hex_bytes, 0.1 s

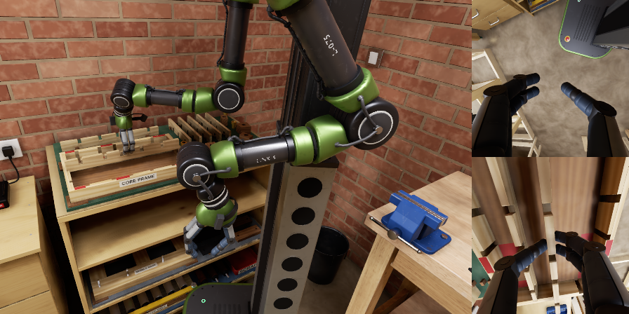R -372 561 1003, 4 99 -9, 53 -10 -84, 5, tips 0 -11 143, 12 12 146, -12 12 146. L -35 543 509, -20 98 -4, 96 21 17, 32, tips 0 25 145, 12 -24 146, -12 -24 146. Base. Camera 1513, 3 49 87, 100 -7 0

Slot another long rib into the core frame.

7FF7FA862800800800FFF8008008008008008008008008007FB8057FF800800800BE4800800800800800800800800800800800800
